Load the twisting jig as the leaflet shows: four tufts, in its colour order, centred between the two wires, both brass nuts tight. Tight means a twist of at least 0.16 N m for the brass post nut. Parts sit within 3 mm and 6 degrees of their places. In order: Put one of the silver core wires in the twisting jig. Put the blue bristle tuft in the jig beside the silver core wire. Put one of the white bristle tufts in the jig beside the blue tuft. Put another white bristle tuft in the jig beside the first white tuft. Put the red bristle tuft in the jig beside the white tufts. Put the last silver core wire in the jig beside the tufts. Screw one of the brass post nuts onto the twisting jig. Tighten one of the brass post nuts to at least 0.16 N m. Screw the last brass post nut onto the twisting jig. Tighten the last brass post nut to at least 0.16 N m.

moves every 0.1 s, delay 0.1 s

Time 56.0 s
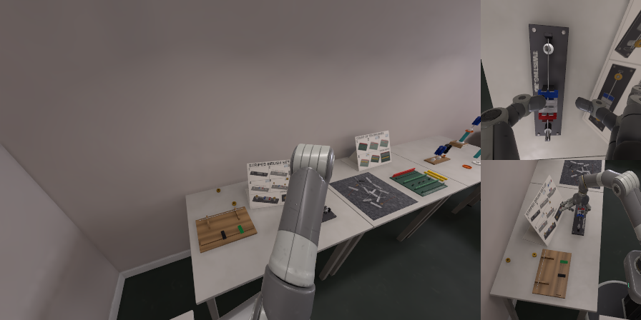C533 R593691409498600507465492593049t500463659i530624658m500535662r470622660e547563338

R447500494
R447500493
R447500492
R447500491
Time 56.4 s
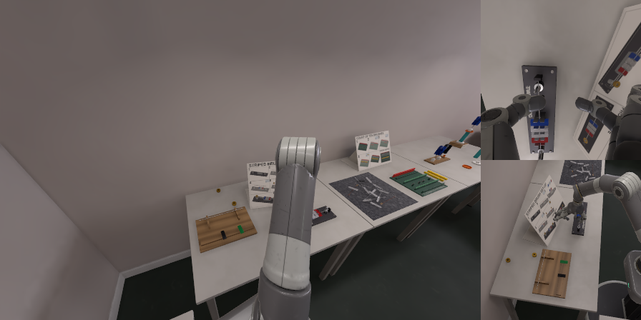C533 R569691406498600507465492594049t500463659i530624658m500535662r470622660e536556334

R448500490501500501500
R448500489
R448500488
R448500489
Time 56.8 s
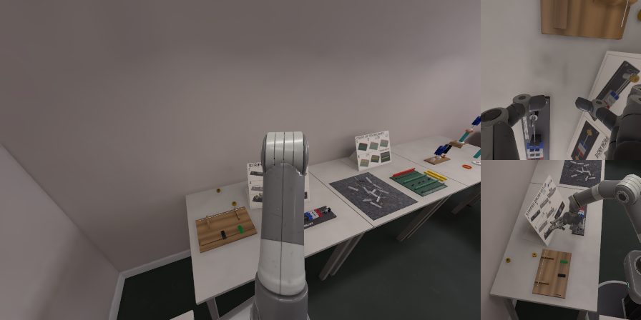C533 R546691402497600508466491593049t500463659i530623658m500535662r470622660e525551329

R448500490
R447499492
R447500493
R447500496
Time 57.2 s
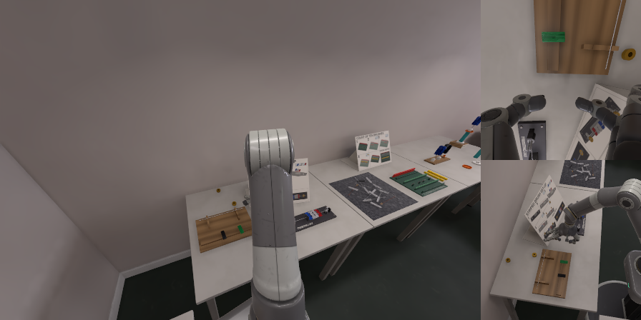C533 R522691397497600508466491593049t500463659i530623658m500535662r470622660e515549325

R447500499
R447500502
R447500505e472505499
R447500509501500500500
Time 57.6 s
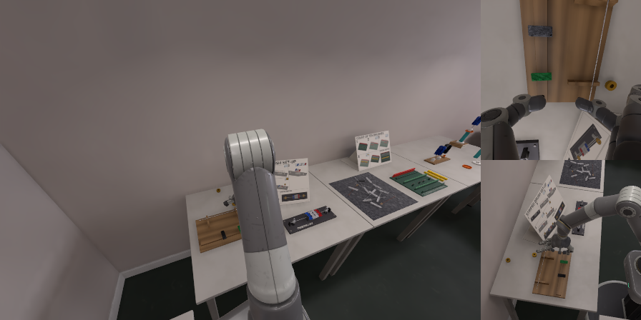C533 R499691397497600508466491594049t500463659i530623658m500535662r470622660e503550324

R448501513
R449502515
R452505515
R458512513
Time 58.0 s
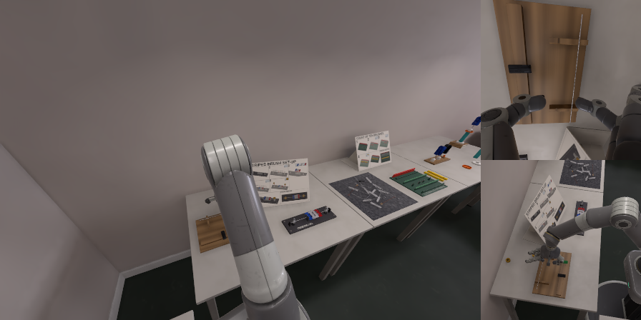C533 R476692403498600509466491594049t500463659i530623658m500535662r470622660e491557326

R467517511501499501500
R481515506
R494510502501500501500
R500505500
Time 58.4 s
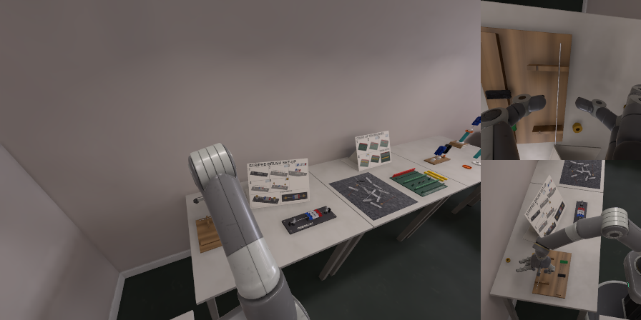C533 R464698406497600509465491593049t500463659i530623658m500535662r470622660e486562329

hold
hold
hold
hold
R500506500t500504499m500496499r500503497
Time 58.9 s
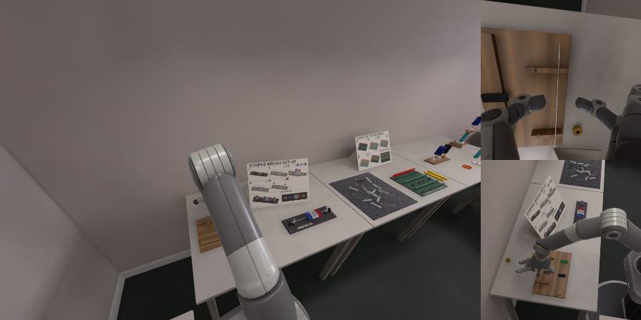C533 R464699406497599509465490593049t500463659i530623658m500535662r470622660e486563330

R500513500t500512499m500488499
R500517499
R500517499t500509499m500489499
R501515499
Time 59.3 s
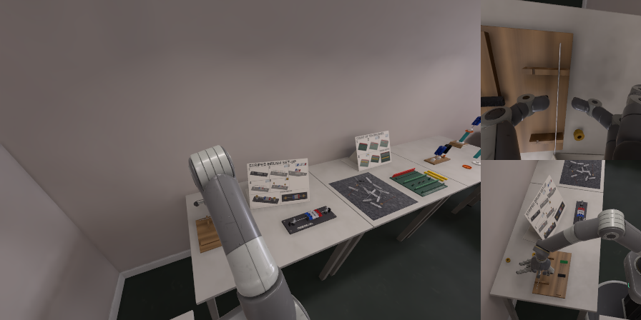C533 R464705406497600509465490593030t500472658i530623658m500525661r470621661e484566333

R501511500m500495500
R500506500m500497500
Rt500503500
R500500500t500504500
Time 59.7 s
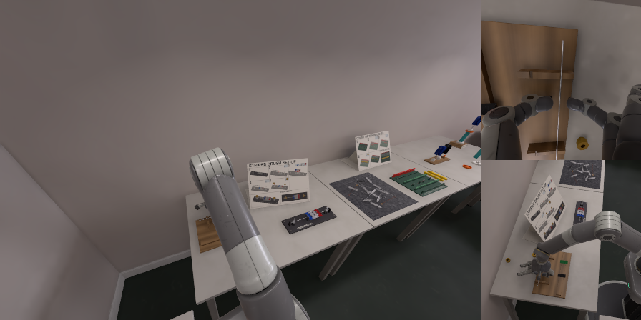C533 R464709406497600509465490593020t500475658i530623658m500519660r470621661e484568335

Rt500500499i500501499m500498499
Rt500503500m500497500
Rt500504500m500495500
Rt500505500
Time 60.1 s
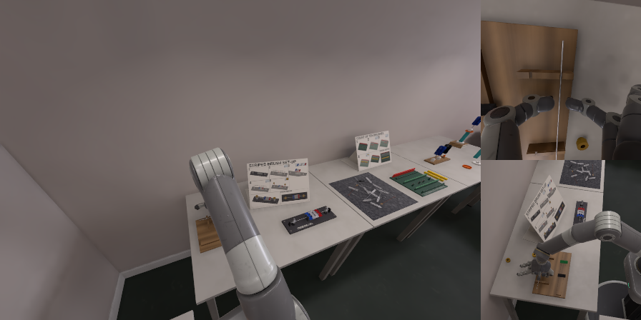C533 R464709406497599509465490593017t500477658i530623659m500517660r470621661e484568335

Rt500505500i500502498m500495500
Rt500504500m500495500
Rt500504500m500495500
Rt500504500m500495500
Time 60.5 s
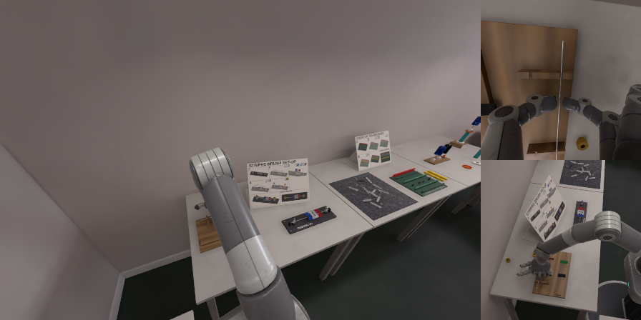C533 R464709406497599509465490593006t500483658i530622659m500512660r470621661e484568335

Rt500504500
Rt500505500
Rt500500499
Rt500503497i500501499m500493496r500502498
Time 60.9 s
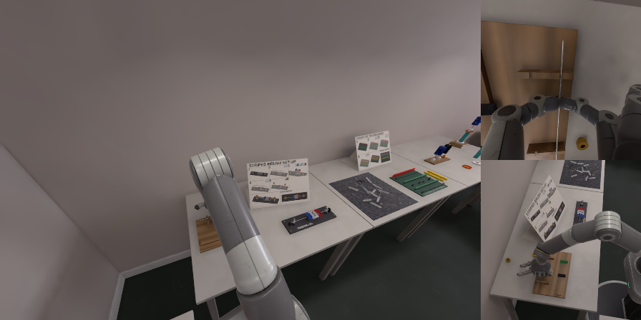C533 R464709406497599509465490593000t500487659i530622659m500508660r470621661e484568335

Rt500506495i500497502m500488492r500498501
Rt500508495i500493505m500486491r500495504
R500499500t500505498i500493505m500492496r500495504
R500493500t500502500m500496499
